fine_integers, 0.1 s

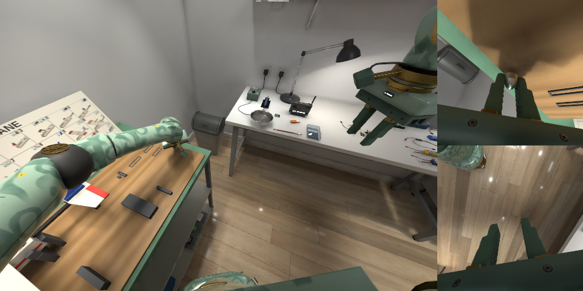R 366 -392 323, 0 0 -100, 100 0 0, 32. L 678 126 39, 48 11 -87, -27 96 -3, 17. Base. Head -8 46. Camera 151 -12 562, 69 -10 -72, -14 -99 0
36573,-39191,32300,-22179,-22233,32,3193,67823,12586,3875,-3705,25970,499,1694,0,0,0,-1382,8054

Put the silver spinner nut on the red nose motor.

36551,-39161,32323,-22183,-22239,33,3193,66900,12119,6734,-5415,26045,-1217,0,8,-11,0,-1377,8062
